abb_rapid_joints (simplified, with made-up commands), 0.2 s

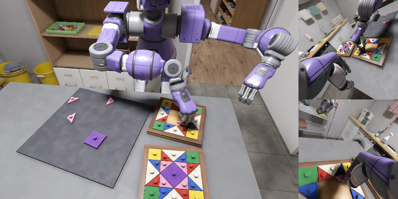R joints 118 3 -91 90 55 -68 60, 508 180 56, 0 0 -100, 82 57 0, 3, tips 15 33 125, 16 58 125, 7 44 68, -10 41 60. L joints 32 82 19 102 104 -79 -29, 446 404 151, 0 0 -100, -76 65 0, 25, tips 15 -27 124, 21 -67 125, 4 -67 125, -12 -67 122. Torso joints 366. Base. Camera 1040 86 638, -74 -8 -67, -11 99 1
T_ROB_R: MoveAbsJ [117.6,2.7,-91.1,90.3,55.3,-67.7,59.8], v10, fine, tool0;
T_ROB_R: g_MoveTo 2.7;
T_ROB_R: Set_thumb [15.1,33.2,124.6];
T_ROB_R: Set_index [16.0,57.7,125.4];
T_ROB_R: Set_middle [6.8,44.1,67.5];
T_ROB_R: Set_ring [-9.9,41.1,60.0];
T_ROB_L: MoveAbsJ [31.8,81.6,19.4,102.5,103.8,-78.7,-28.7], v10, fine, tool0;
T_ROB_L: g_MoveTo 25.1;
T_ROB_L: Set_thumb [15.0,-26.8,124.5];
T_ROB_L: Set_index [21.0,-66.9,125.5];
T_ROB_L: Set_middle [4.1,-67.0,125.2];
T_ROB_L: Set_ring [-12.4,-67.1,121.6];
Set_torso [365.6];
Set_base [0.0,0.0,0.0];

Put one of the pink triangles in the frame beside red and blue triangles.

T_ROB_R: MoveAbsJ [116.8,2.5,-91.5,89.9,54.3,-67.5,60.4], v20, fine, tool0;
T_ROB_R: g_MoveTo 0.0;
T_ROB_R: Set_thumb [14.9,38.2,123.0];
T_ROB_R: Set_index [16.5,52.0,123.8];
T_ROB_R: Set_middle [6.7,44.0,68.2];
T_ROB_R: Set_ring [-9.9,41.1,60.3];
T_ROB_L: g_MoveTo 24.7;
T_ROB_L: Set_thumb [15.2,-26.8,124.5];
T_ROB_L: Set_index [20.9,-67.0,124.6];
T_ROB_L: Set_middle [4.1,-66.5,125.4];
T_ROB_L: Set_ring [-12.5,-67.0,121.7];
Set_base [0.0,0.1,0.0];
